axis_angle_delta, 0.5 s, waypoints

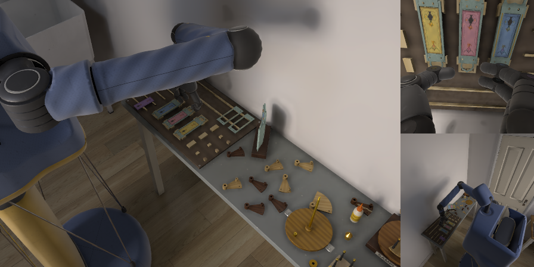R 650 -6 857, 1 -1 -100, -10 99 -1, 46, tips 0 -35 159, 15 34 160, -15 34 160. Base. Camera 57 -1063 2033, 34 56 -75, 82 -57 -5

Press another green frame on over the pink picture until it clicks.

position: 11.8 -12.4 -1.1; rotation: -0.48 -0.39 -0.79 0.6; thumb: 0.0 -0.1 0.0; index: 0.0 0.1 0.0; middle: 0.0 0.1 0.0
base: 0.0 0.0 0.0
